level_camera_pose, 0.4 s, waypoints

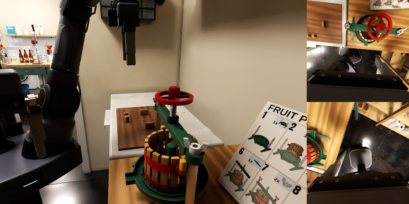R -218 157 189, 0 100 0, -76 0 -65, 110. L -66 42 476, 1 100 0, 22 0 -97, 110. Base. Camera 436, 0 33 94, 100 -1 0
R445539297500600500424500435110 L484510369501600500522500403110 B500500500

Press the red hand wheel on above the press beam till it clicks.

done
